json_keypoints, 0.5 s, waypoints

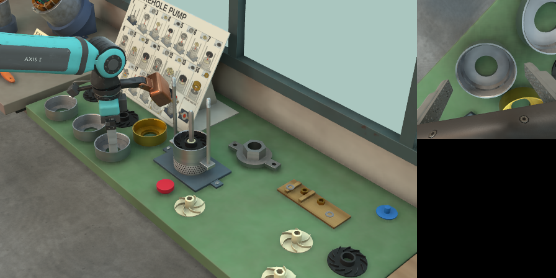R 701 0 855, 0 0 -100, 44 90 0, 106. Camera 85 -1229 1779, 50 66 -57, 80 -60 0
{"arm": {"points": [701.5, 0.2, 975.1, 673.5, -56.7, 855.3, 729.0, 56.4, 854.9]}}

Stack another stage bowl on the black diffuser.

{"arm": {"points": [701.2, 0.6, 950.0, 673.2, -56.3, 830.2, 728.7, 56.8, 829.8]}}
